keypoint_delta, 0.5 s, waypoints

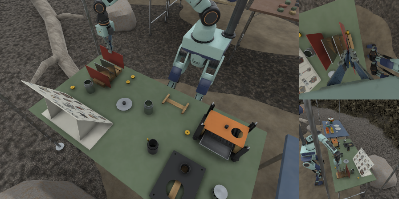R -263 676 929, 1 100 -1, 55 1 84, 2. Base. Camera 866, 0 80 60, 100 0 0

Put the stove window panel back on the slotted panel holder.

R499512502500500503495500495 B500500500
